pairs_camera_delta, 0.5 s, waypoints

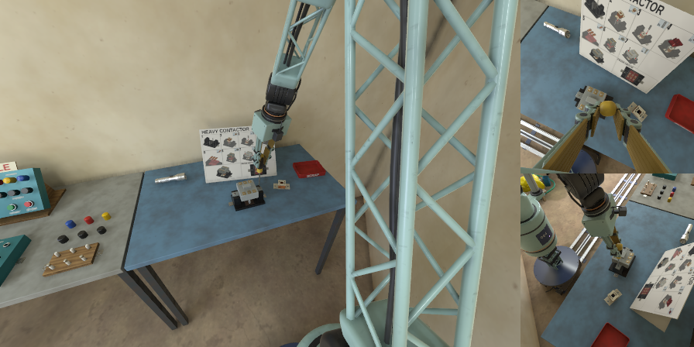R 3 -58 866, -18 62 76, 82 -33 47, 32. Base. Head -20 38. Camera 725, 0 -79 -61

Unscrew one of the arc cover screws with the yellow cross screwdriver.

position x=+2 y=-2 z=+6 rotation rx=+0.4 ry=-25.7 rz=-21.7 grip=-32 | base forward=+0 left=+1 turn_left=+0.0
